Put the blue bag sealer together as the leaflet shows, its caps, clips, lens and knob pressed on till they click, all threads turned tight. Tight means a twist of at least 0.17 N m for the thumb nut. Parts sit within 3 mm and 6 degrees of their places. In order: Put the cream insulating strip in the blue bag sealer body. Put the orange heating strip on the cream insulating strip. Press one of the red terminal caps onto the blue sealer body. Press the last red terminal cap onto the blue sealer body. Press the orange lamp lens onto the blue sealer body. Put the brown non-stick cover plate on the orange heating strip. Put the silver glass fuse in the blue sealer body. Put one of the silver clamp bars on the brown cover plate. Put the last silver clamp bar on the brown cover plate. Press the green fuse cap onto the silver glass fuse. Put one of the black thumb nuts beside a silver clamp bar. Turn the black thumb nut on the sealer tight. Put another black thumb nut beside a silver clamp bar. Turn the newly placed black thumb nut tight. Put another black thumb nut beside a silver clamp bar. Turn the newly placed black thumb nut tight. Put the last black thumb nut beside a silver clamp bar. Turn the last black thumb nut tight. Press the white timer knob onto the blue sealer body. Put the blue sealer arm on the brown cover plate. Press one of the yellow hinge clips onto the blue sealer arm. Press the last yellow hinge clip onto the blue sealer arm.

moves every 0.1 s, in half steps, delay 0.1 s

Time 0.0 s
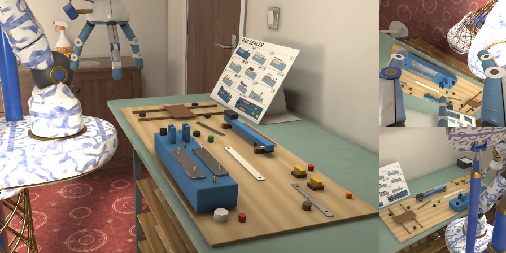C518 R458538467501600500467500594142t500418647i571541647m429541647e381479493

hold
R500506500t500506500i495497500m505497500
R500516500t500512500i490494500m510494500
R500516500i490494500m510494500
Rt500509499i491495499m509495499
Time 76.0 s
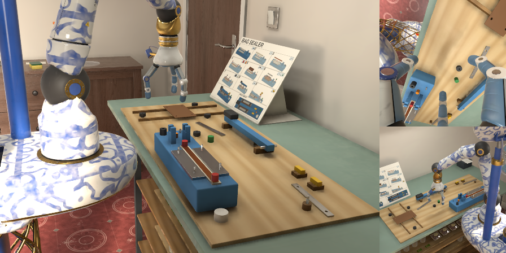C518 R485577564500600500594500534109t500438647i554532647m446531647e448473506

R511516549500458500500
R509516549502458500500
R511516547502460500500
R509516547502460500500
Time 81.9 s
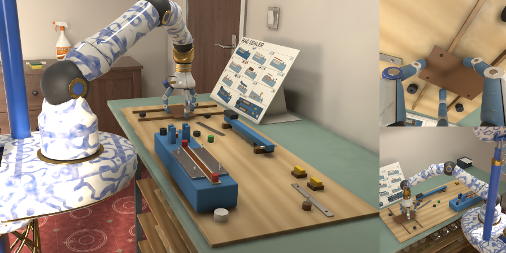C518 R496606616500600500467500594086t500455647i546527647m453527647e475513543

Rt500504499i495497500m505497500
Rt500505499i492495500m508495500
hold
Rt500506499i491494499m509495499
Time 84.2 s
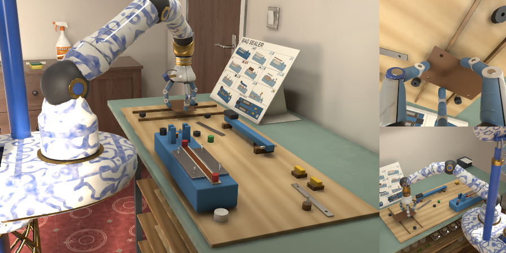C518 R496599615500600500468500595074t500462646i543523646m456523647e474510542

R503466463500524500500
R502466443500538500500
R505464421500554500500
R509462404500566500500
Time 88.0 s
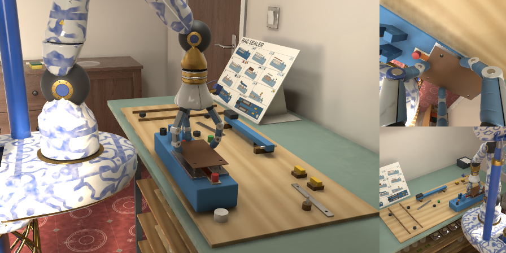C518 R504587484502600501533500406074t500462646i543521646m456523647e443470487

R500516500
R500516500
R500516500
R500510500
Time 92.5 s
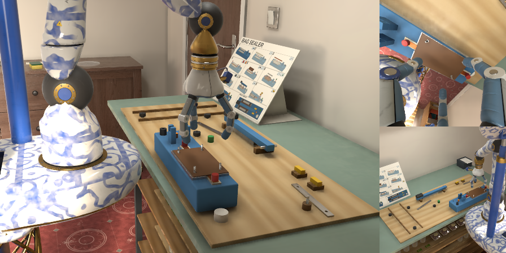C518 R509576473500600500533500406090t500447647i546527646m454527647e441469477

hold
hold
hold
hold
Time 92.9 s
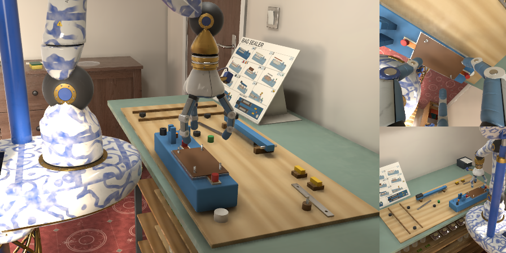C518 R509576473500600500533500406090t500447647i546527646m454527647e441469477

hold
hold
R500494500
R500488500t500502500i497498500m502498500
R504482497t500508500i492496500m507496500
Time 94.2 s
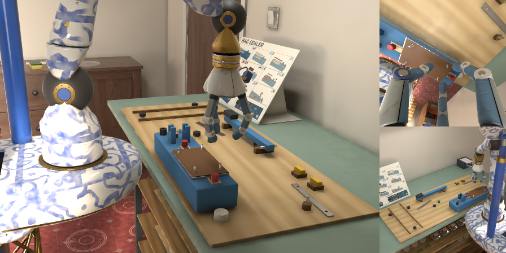C518 R523576468499600500535500406038t500474647i524514647m476514647e456472477

R557520476500498498500t500506500i496497500m505497500
R556520478500498498500i495497500m505497500
R556520478500498498500t500504499i497498499m503498499
R555520476500498498500t500505497i494497497m506496497
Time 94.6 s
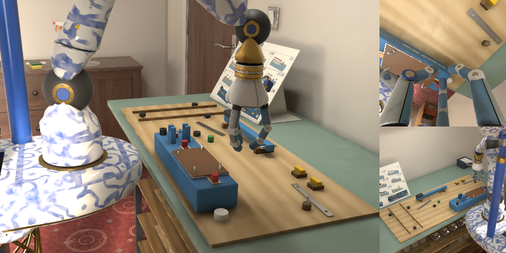C518 R535580463499600500536500407022t500482647i517510647m483510647e468477477

R555522476500498498500t500502499i499499499m502499499
R555522476500498498500t500499501i500500501m500500501
R557522478500496498500
R556522478t500499501
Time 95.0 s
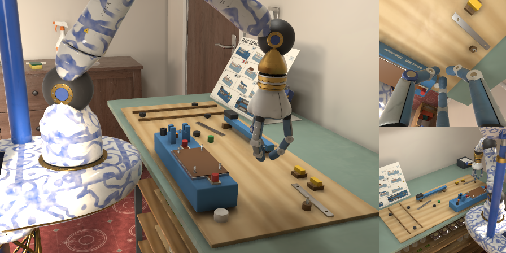C518 R546584458499600500538500407017t500483646i515508646m486508646e479483475

R556522478500498498500
R554522478500498498500
R552522479
R546522481500498498500
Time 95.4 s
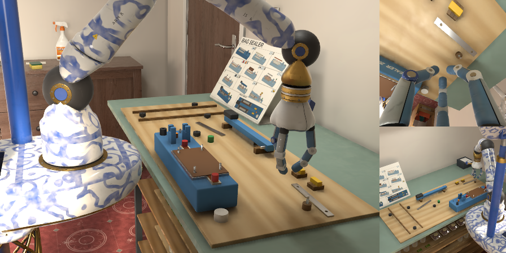C518 R558589453500600500540500408018t500483647i515509647m485509647e489491473

R540520484500498498500
R530518486
R523516489500498500500
R515514494
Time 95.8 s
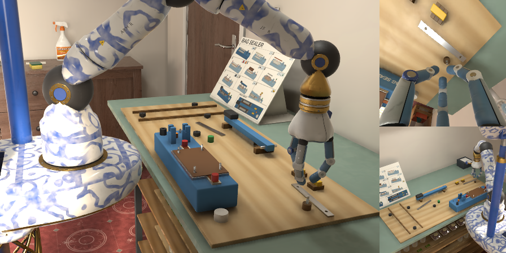C518 R565593450500600500541500409018t500483647i515509647m485509647e495497471

R510512497
hold
hold
R500500500
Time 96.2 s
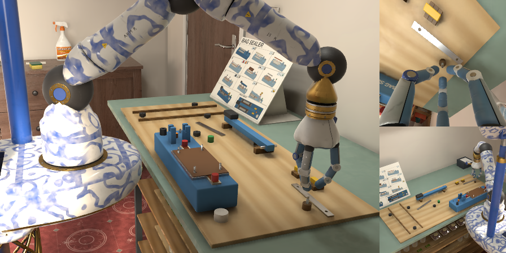C518 R567595449500600500541500409018t500483647i515509647m485509647e496499470

hold
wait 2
R498510500
R498522500
R500530500
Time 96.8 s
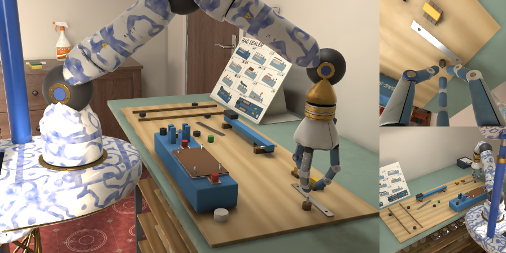C518 R567597449500600500541500409018t500483647i515509647m485509647e497500470

R500528500t500503500i497499500m503498500
R500524500t500505500i495497500m505497500
R500518500t500505500
Rt500506500i495497500m506497500
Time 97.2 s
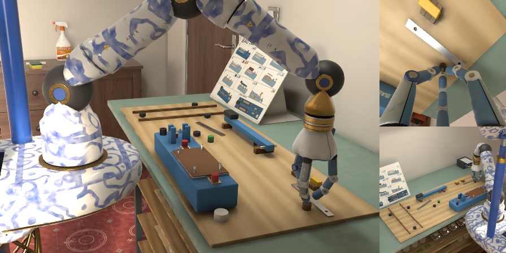C518 R567602449500600500541500409010t500487647i512507647m489506647e499502470

Rt500505500i495497500m506497500
Rt500505500i495497500m506497500
Rt500502499i498499499m502499499
Rt500504497i494497496m506496496
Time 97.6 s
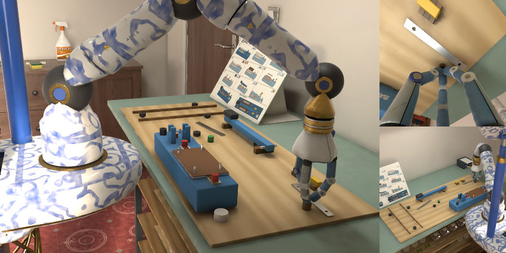C518 R567603449500600500541500409003t500491648i509505648m492505648e499502470

Rt500505497i493496495m507496495
hold
Ri494497497
hold
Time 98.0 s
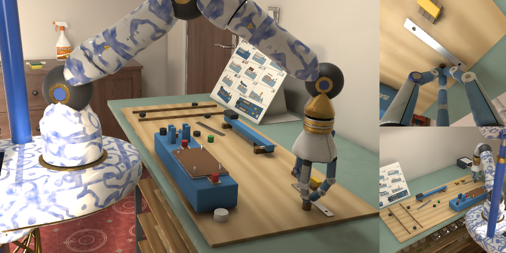C518 R567603449500600500541500409002t500491647i508505647m493504647e499502470

hold
hold
R500490500
R500482500
R500476500
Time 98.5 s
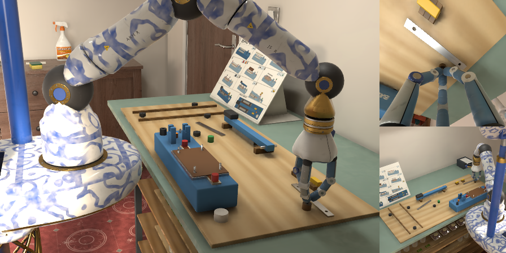C518 R567601449500600500541500409002t500491647i508505647m493504647e498501470

R497474505
R482466517500498500500
R462460532500496500500
R437454555500492500500
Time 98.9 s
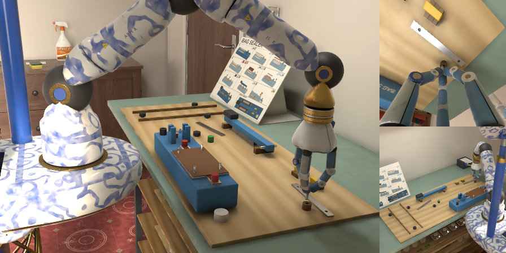C518 R565595451500600500542500409002t500491647i508505647m493504647e493495472

R419452572500490500500
R408454581500490502500
R403458584500490502500
R401460586500488502500
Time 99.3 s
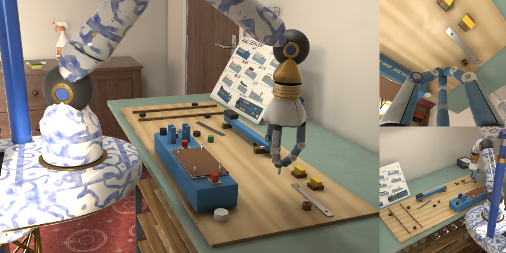C518 R548586466501600500548500412002t500491647i508505647m493504647e476481479

R399460589500488502500
R397462589500488502500
R399466589501488504500
R399466589501488504500
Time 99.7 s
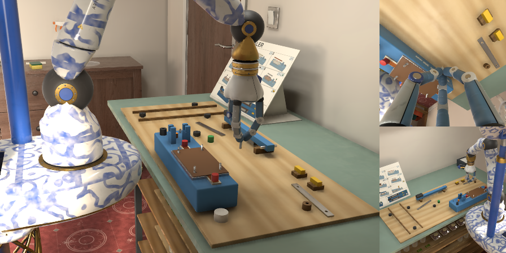C518 R528578484501600500555499417002t500491647i508505647m493504647e455472482

R400468591500488502500
R397472589500488502500
R397476589500488502500i495496497
R398486591501488504500
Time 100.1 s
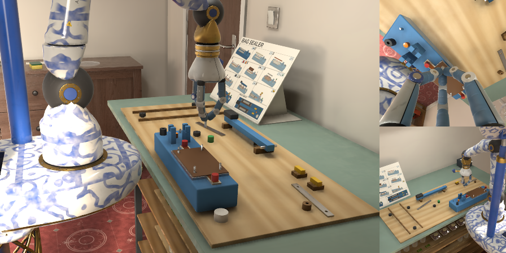C518 R507572503501600500562499422002t500491647i508505647m493504647e438469479

R400498591501488504500
R410522579500490502500
R428540563502492502500
R455546539502494502500
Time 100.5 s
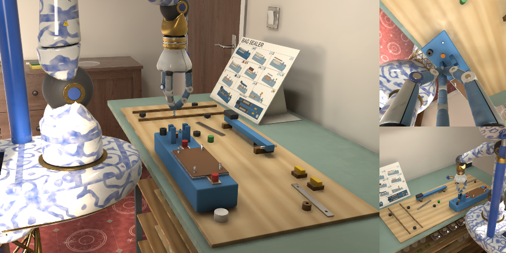C518 R487574520501600499568498427002t500491647i509504647m493504647e432469479

R480540519
R495526507
hold
hold
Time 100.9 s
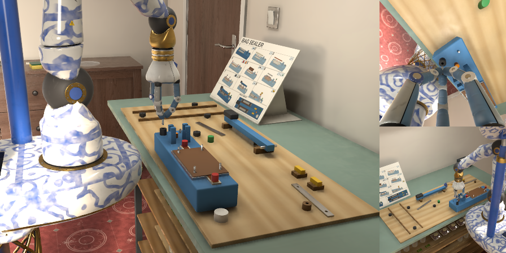C518 R483581524500600500569499428002t500491647i509504647m493504647e435469481

hold
hold
R500506502
R501514504
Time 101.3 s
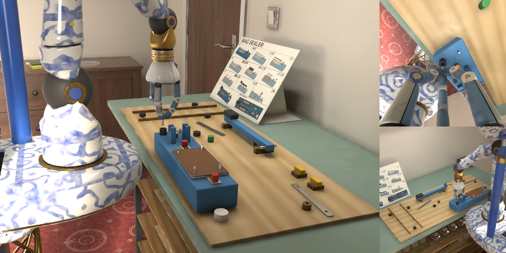C518 R483581524500600500569500428002t500491647i509504647m493504647e436469481

R503516504
R502514502
R500514500
R500516500
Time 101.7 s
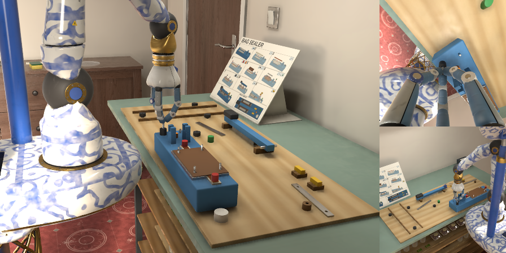C518 R483585525500600500569500428002t500491647i509504647m493504647e438469483

R500516500
R500516500
hold
R500504500
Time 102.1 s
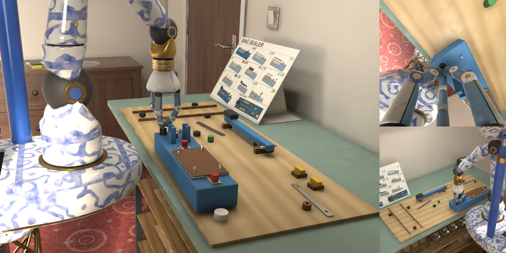C518 R483588525500600500569500428002t500491647i509504647m493504647e440469484

hold
hold
hold
Rt500502499i497498499m503498499
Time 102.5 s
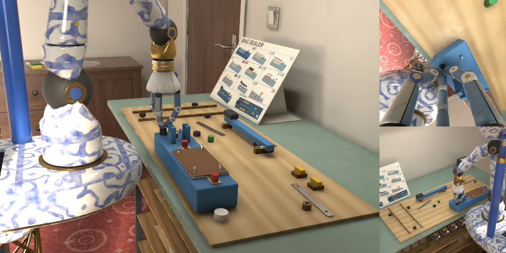C518 R483588525500600500569500428002t500491647i509504647m493504647e440469485

Rt500501500i499500500m501500500
Rt500499500i501500500m499500500
Rt500498500i501501500m499501500
Rt500497499i502501499m498501499
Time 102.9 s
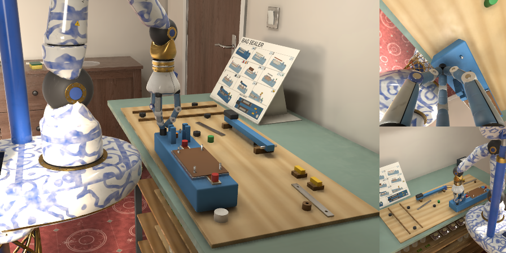C518 R483588525500600500569500428005t500490647i510505647m491505648e440469484

Rt500497499i503501499m497502499
Rt500496500i503502500m496502500
Rm497502500
Ri501501500
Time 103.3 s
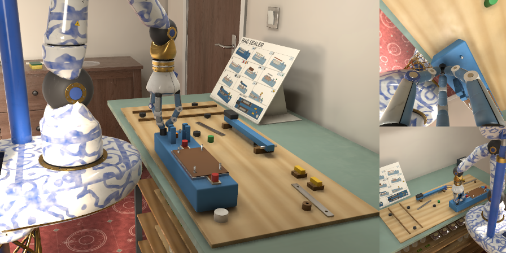C518 R483588525500600500569500428013t500485647i513507647m488507647e440469485

hold
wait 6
R500482500t500495500i505503500m495503500
R504462497500498500500t500490500i509506500m491505500
R522444485500492500500
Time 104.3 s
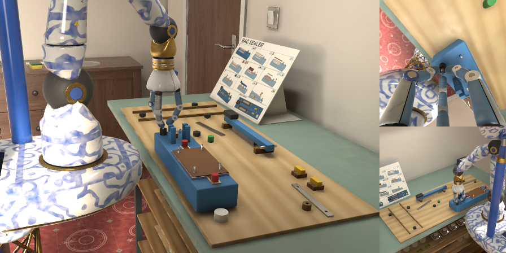C518 R484584525500600500570500428021t500481647i516509646m484509647e438469483

R546438467500484502500
R574452449500476502500
R594474434498468500500
R605496427498464500500
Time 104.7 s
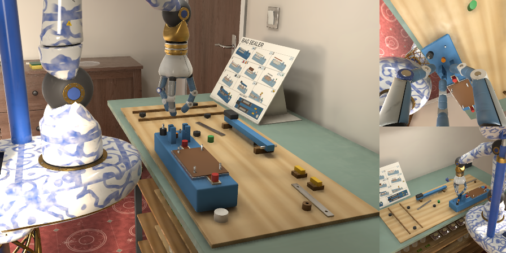C518 R497575515500600501580501440033t500475647i521513647m479512647e438469481

R607510425500464500500
R606520423500464498500
R605524425500464498500
R605528425498464498500
